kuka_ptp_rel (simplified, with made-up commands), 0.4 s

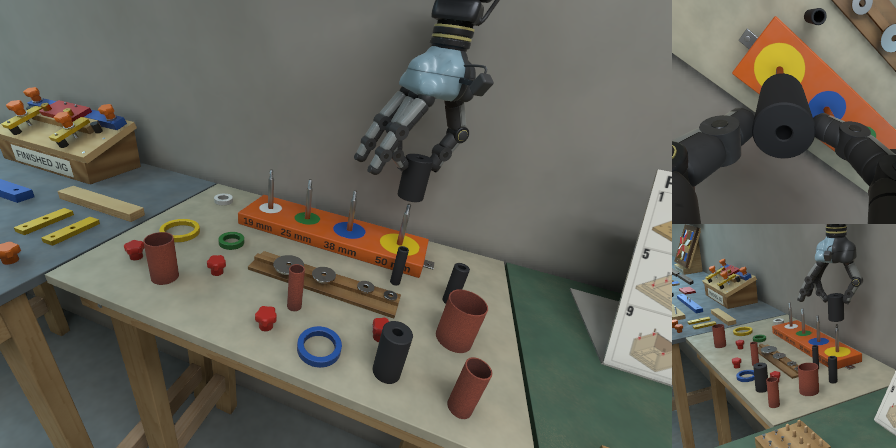R joints 58 43 28 84 -22 59 -139, 635 -485 210, -2 2 -100, -40 92 3, 42, tips 0 -34 175, 30 98 175, 0 31 178, -30 98 175. Torso joints 570. Camera 49 -370 384, 87 2 -49, 9 -99 12

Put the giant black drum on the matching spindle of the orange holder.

PTP_REL {A1 0.35, A2 0.47, A3 0.01, A4 0.35, A5 0.03, A6 -1.01, A7 -0.27}
GRIP(26.7)
